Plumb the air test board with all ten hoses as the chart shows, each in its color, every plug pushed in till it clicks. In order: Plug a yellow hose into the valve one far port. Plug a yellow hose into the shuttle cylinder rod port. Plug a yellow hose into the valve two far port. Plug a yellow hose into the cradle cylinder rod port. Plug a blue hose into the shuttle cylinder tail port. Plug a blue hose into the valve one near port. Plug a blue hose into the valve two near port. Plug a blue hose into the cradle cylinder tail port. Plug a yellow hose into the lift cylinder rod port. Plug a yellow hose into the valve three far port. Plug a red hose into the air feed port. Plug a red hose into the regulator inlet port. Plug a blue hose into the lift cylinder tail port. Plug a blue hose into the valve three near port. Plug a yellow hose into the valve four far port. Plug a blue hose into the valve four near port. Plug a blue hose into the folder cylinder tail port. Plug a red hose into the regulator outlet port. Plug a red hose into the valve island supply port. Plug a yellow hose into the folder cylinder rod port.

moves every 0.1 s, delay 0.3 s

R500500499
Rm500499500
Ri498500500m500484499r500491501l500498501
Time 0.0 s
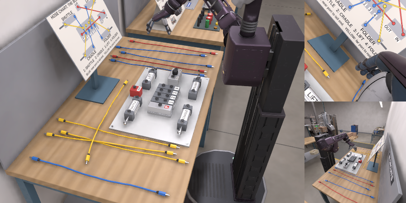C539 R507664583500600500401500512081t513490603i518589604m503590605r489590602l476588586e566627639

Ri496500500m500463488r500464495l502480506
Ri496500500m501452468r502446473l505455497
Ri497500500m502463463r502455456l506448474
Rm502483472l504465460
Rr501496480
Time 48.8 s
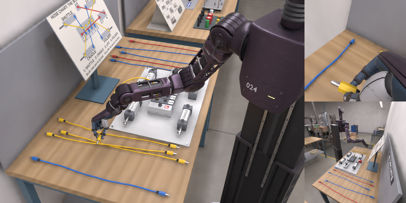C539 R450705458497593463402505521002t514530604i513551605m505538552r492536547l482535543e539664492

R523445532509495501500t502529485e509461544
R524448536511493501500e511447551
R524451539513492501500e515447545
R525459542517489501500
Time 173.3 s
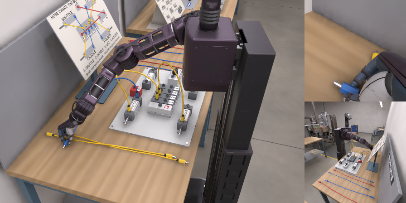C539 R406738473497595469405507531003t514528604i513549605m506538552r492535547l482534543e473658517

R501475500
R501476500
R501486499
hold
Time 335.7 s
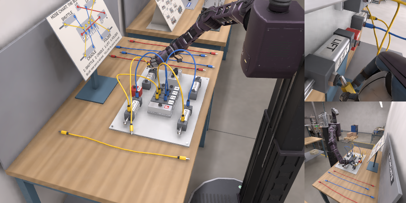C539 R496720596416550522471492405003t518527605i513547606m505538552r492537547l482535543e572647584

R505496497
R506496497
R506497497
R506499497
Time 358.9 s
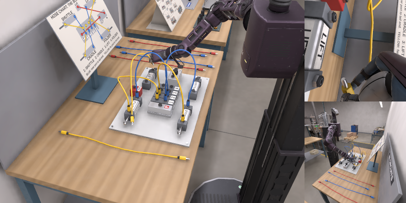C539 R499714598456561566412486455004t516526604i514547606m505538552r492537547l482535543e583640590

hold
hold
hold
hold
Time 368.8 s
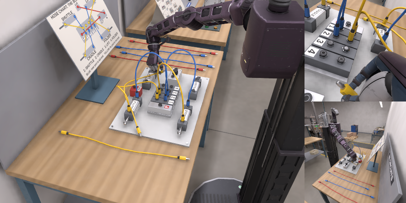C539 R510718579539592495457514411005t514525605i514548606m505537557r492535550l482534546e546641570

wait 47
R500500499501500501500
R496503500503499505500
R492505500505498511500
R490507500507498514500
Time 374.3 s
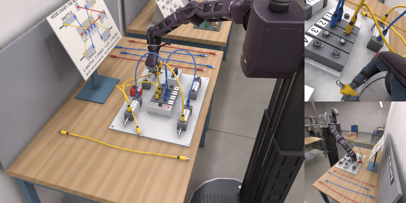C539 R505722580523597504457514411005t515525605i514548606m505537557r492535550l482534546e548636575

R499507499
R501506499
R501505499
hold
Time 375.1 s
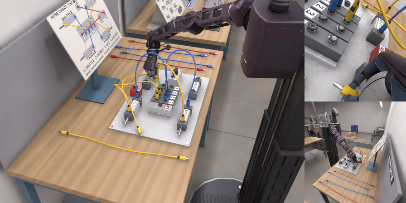C539 R503727581520598506457514411005t515525605i514547606m505537557r492535550l482534546e546645567

hold
hold
hold
hold
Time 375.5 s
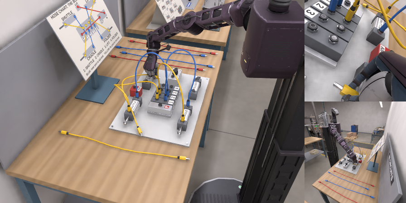C539 R503727581520598506457514411005t515525605i514547606m505537557r492535550l482534546e546646567

hold
hold
hold
hold
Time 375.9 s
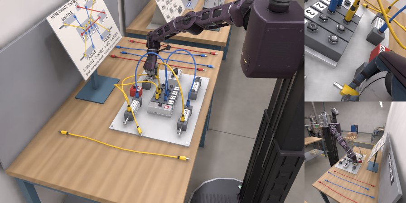C539 R503727581520598506457514411005t515525605i514547606m505537557r492535550l482534546e546646567

hold
hold
hold
hold
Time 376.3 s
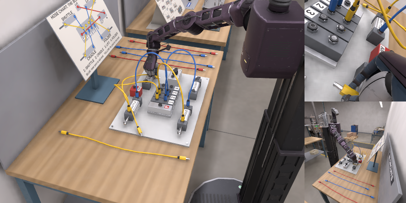C539 R503727581520598506457514411005t515525605i514547606m505537557r492535550l482534546e546646567

hold
hold
R501501498
R501502498e497517483
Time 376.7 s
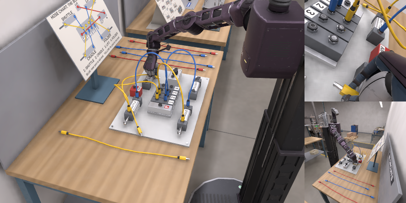C539 R503727581520598506457514411005t515525605i514547606m505537557r492535550l482534546e546646567

Re498517483
hold
hold
hold
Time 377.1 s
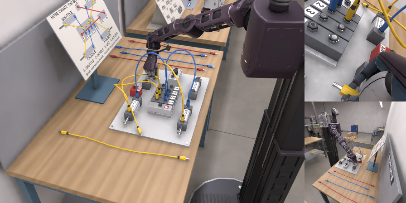C539 R503728581520598506457514411005t515525605i514547606m505537557r492535550l482534546e545650563

hold
hold
hold
Rt501508498i501494498r500500501
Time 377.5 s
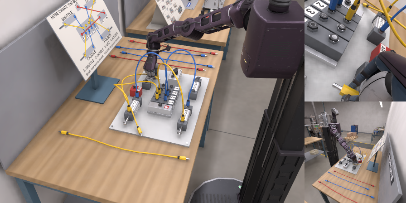C539 R503728581520598506457514411005t515525605i514547606m505537557r492535550l482534546e545650562

Rt501514496i502488496
Rt501519494i503483493m500500498r500501499l500501499
Rr500500498e501496505
R501494499m500500498l500501498e504479522
R502488499m500500498r500501498e508467532
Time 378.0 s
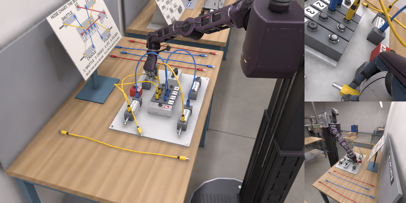C539 R503728581520598506457514411003t515526604i514547606m505537557r492535551l482534546e545650562

R501480500500500503500t501521492i504480490r500501498e512462536
R503476501500499506500i504479490m500501498l500501499
R503476503501498512500t501518494i503483493
R503479503502498516500t501521492i504480491
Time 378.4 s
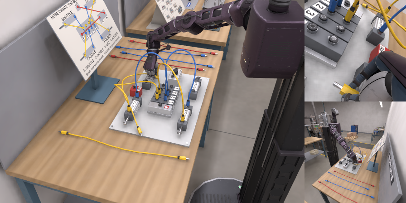C539 R503725581520598506457514411003t515526605i513547606m505537554r492536548l482535544e548639573

R502482504502498519500
R502486505502497520500i503479490
R501489505502497520500t502524490i505476488
R501491506502498520500t501521492i504479490
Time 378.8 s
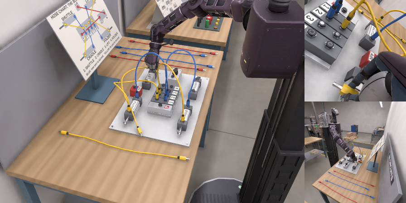C539 R503717583502600509457509410003t515527605i514547606m505538553r492536547l481536543e559628585

R501492506502498520500t502524490i505476488
R501493507502497520500t502527488i506473485
R500494508502497520500
R499495509502497520500t501524490i505476488
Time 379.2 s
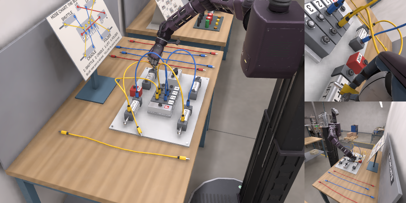C539 R502713585474596511459500409003t515527604i513547606m505538553r492536547l481536543e570626591

R499497510502497520500t500518494i503481492
R498499511502498520500t501521491i505478489
R497502511502498518500t501522491
R497504511502498515500t501518493i502481491
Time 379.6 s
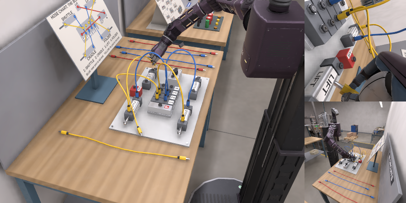C539 R501710589448585512464492407002t516527604i514547605m505538553r492536547l481536543e578630592

R496506509502499511500t502522491i504478489
R496508508501500507500t502517494i503483492
R498506504501500503500
Ri502482492
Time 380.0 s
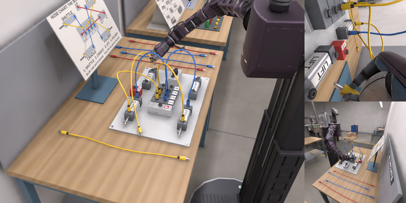C539 R499711594430571513469486406003t514527604i514547606m505538553r492536547l481536543e579636591

Rt503517494
hold
hold
R500500499
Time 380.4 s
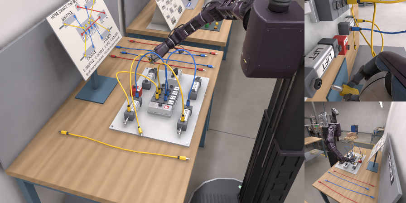C539 R498713596427567513470486406004t513526604i514547606m505538553r492536547l481536543e577639589

hold
hold
hold
hold
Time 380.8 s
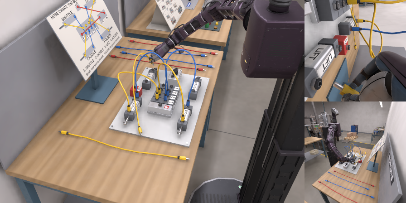C539 R498713596427567513470486406003t515527604i513547605m505538553r492536547l481536543e577639589

hold
hold
hold
hold
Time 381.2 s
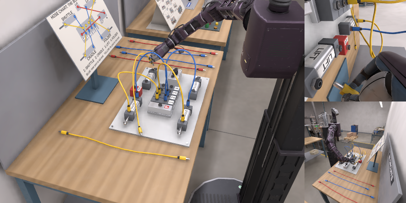C539 R498713596427567513470486406003t515527604i513547606m505538553r492536547l481536543e577639589

hold
hold
hold
hold
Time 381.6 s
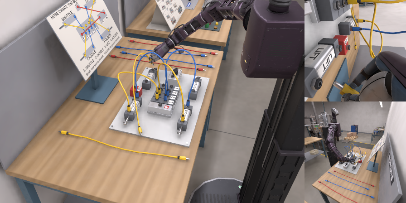C539 R498713596427567513470486406004t515527604i513547606m505538553r492536547l481536543e577639589

hold
hold
hold
hold
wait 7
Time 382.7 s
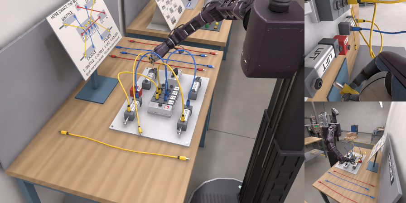C539 R498713596427567513470486406004t516526604i513547606m505538553r492536547l481536543e577639589

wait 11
Rt500517494
hold
hold
hold
hold
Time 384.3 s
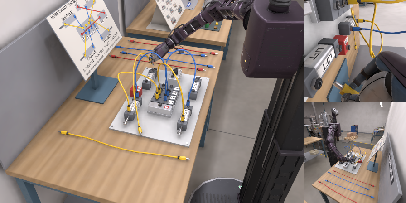C539 R498713596427567513470486406004t515526604i513547606m505538553r492536547l481536543e577639589

hold
hold
hold
hold
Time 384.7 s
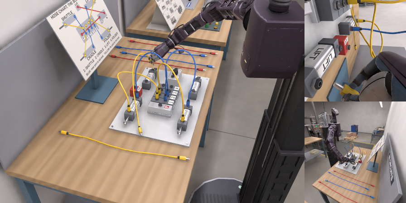C539 R498713596427567513470486406004t515526604i513547606m505538553r492536547l481536543e577639589

hold
hold
hold
hold
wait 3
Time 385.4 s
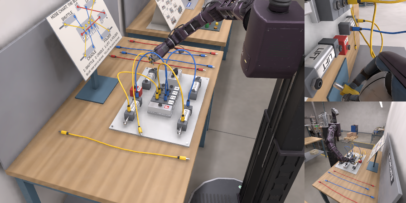C539 R498713596427567513470486406004t514526604i513547606m505538553r492536547l481536543e577639589

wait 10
R498504499501500501500
R497509498502500502500
R495513498503500502500t502516495i503483493
R495512498503500502500
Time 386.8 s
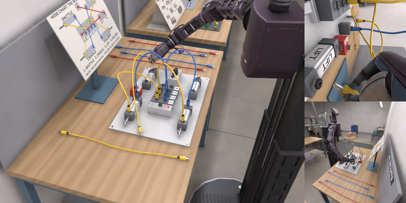C539 R498713596427567514470486406004t514526604i513547606m505538553r492536547l481536543e577640589

R497507498502500501500
R500502499
Ri501484493
Rt503517495
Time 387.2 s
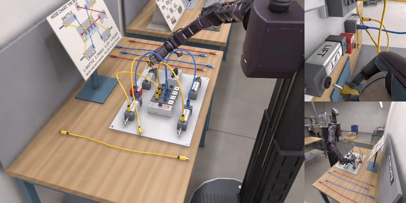C539 R496718596425565516470489405004t514526605i516547606m505538553r492536547l481536543e574644586

hold
hold
hold
hold
